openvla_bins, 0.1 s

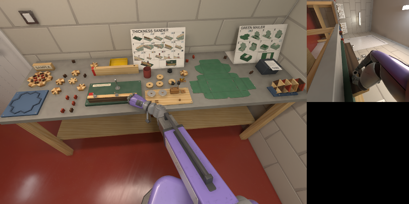R -151 -14 936, -44 -26 86, -81 -29 -50, 0, tips 15 33 121, 16 60 122, 6 33 81, -8 30 73, -17 31 65. Base. Camera 781, 0 -60 -80

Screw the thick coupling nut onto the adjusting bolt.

128 128 128 131 151 111 0 128 128 128 128 128 128 128 128 127 128 128 127 128 128 127 128 128 128
